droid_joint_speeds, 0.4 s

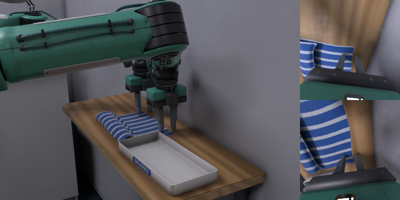R joints 97 24 -116 78 -79 69 -25, 683 -140 20, 1 -1 -100, 97 -25 1, 30. L joints 86 8 -99 59 91 -80 -53, 722 21 20, 1 0 -100, 97 -24 1, 30. Torso joints 546. Base. Camera -39 -978 477, 59 74 -32, 78 -63 -3

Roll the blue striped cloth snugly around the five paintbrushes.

[-0.04, -0.01, -0.01, -0.03, -0.02, -0.03, -0.01, 0.73, -0.04, -0.02, 0.00, -0.04, -0.02, 0.03, -0.01, 0.73, 0.000, 0.000, 0.000, 0.000]
